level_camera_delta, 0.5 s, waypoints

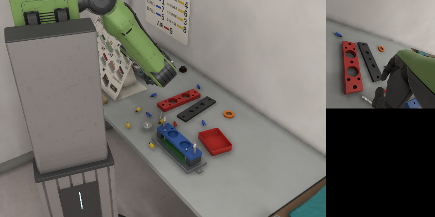R -11 937 1418, 5 100 -5, 100 -5 -5, 9, tips 17 30 106, 18 63 108, 6 43 74, -10 40 66. Base. Camera 1085, 1 60 80, 100 -2 0

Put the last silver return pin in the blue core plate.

R502498494501500501501t500500501i500500500m500500500r500500500 B474501474
